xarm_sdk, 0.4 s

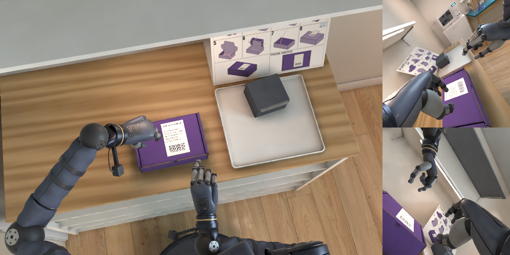R 396 -59 954, 83 -30 -47, 52 8 85, 29, tips 15 17 125, 15 77 125, 6 44 75, -10 40 66, -21 39 60. L 512 69 976, 3 -14 -99, -17 97 -14, 16, tips 15 -25 124, 15 -69 125, 7 -44 74, -10 -41 66, -22 -39 59. Base. Camera 152 39 2115, 31 -9 -95, -25 -97 1
right.set_servo_cartesian([396.4, -59.0, 953.7, 119.0, 12.6, 77.1])
right.set_gripper_position(253)
right.move_thumb(14.8, 16.9, 124.7)
right.move_index(15.2, 77.1, 125.4)
right.move_middle(5.8, 43.7, 74.6)
right.move_ring(-9.9, 40.0, 66.1)
right.move_little(-21.5, 39.3, 59.6)
left.set_servo_cartesian([512.3, 69.3, 975.6, -171.9, 0.1, -169.9])
left.set_gripper_position(145)
left.move_thumb(15.0, -24.8, 124.2)
left.move_index(15.4, -68.7, 125.2)
left.move_middle(6.6, -43.6, 73.9)
left.move_ring(-9.6, -40.7, 66.2)
left.move_little(-21.6, -39.3, 59.2)
base.move(0.0, 0.0, 0.0)

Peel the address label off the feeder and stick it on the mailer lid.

finish()
